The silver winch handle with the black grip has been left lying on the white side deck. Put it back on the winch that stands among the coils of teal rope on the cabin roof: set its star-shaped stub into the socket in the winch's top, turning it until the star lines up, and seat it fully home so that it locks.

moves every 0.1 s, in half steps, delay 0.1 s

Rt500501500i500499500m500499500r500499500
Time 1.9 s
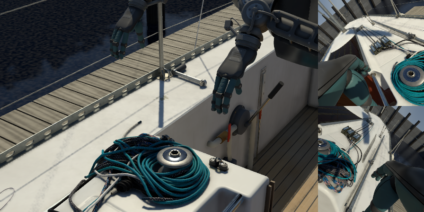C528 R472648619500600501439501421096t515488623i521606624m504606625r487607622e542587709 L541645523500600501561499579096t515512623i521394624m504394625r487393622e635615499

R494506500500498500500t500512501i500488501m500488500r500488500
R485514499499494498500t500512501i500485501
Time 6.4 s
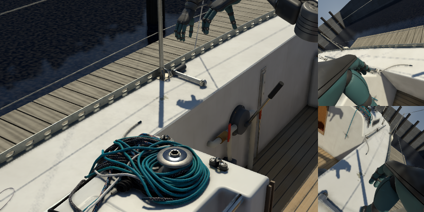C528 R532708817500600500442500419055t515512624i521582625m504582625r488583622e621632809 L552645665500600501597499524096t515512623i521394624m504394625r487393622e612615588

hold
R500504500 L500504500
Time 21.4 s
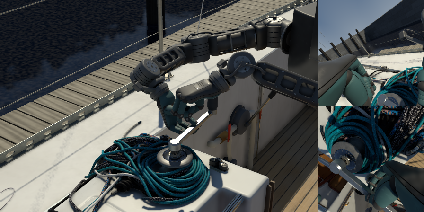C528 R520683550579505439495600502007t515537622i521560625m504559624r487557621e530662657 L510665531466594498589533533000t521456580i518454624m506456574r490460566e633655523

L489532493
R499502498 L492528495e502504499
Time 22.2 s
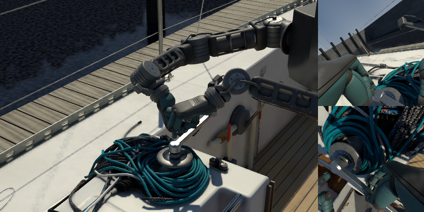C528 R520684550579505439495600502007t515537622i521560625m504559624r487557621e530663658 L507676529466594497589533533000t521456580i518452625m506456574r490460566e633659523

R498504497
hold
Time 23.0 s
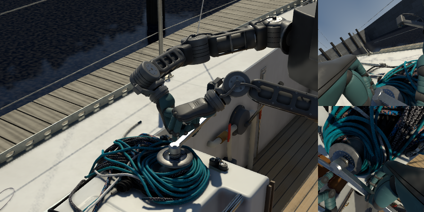C528 R520685550579505439495600503007t515537623i521560625m504558624r487556621e530663657 L507679529466594497589533533000t521456580i518452625m506456574r490460566e633660523

R500502500 L502524499
L502520499
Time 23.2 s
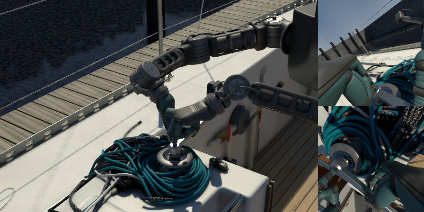C528 R520685550579505439495600503007t515537623i521560625m504558624r487556621e530663657 L507681529466594497589533533000t521456580i518452625m506456574r490460566e634661523

L502522499i499500500
L502528499i499499500
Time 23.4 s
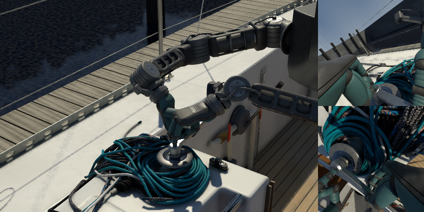C528 R520685550579505440495600503007t515537623i521560625m504558624r487556621e530663657 L507681529465594497588534533000t521456580i518453624m506456574r490460566e634662523

L502534499
L503540498
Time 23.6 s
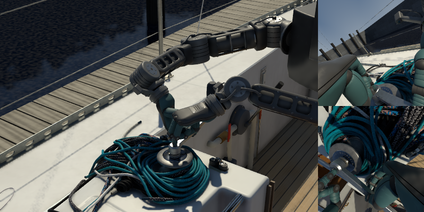C528 R520685550579505440495600503007t515537623i521560625m504558624r487556621e530663657 L507681529464593497588535532000t521456580i517454624m506456574r490460566e634662522

L504544500i500499500
L504548500
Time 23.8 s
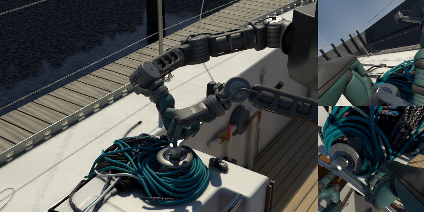C528 R520685550580505440495600503007t515537623i521560625m504558624r487556621e530663657 L507681529464593497588535532000t521456580i518454624m506456574r490460566e634663522

L504550500
L504550500
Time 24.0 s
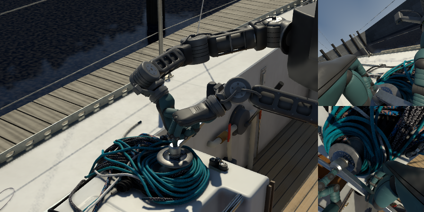C528 R520685550580505440495600503007t515537623i521560625m504558624r487556621e530663657 L507681529463593497588536532000t521456580i518454624m506456574r490460566e635663522

hold
hold
L503520501i499498501
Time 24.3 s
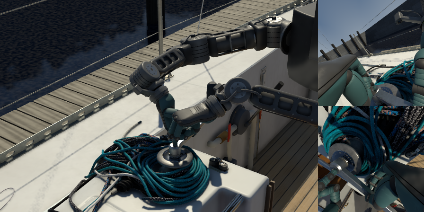C528 R520685550580505440495600503007t515537623i521560625m504558624r487556621e530663657 L507681529463593497588536532000t521457580i518455624m506456574r490460566e635663522

L502490499i499497501
L499458498i499497501
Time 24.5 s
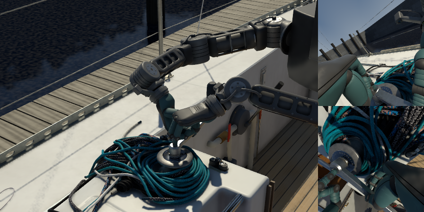C528 R520685550580505440495600503007t515537623i521560625m504558624r487556621e530663657 L507681529465594497588534533000t521456580i517453624m506456574r490460566e634663522

R500498500 L497428499i499496501
R499496498 L497426499i500498501
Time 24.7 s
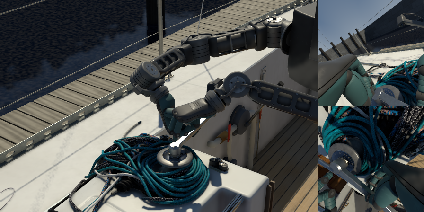C528 R520685550579505439495600503007t515537623i521560625m504558624r487556621e530663657 L507676529466594497588533533000t521456580i517453624m506456574r490460566e633661523

Re501498502 L498444501i500499500e494466506
R500496500 L500470500
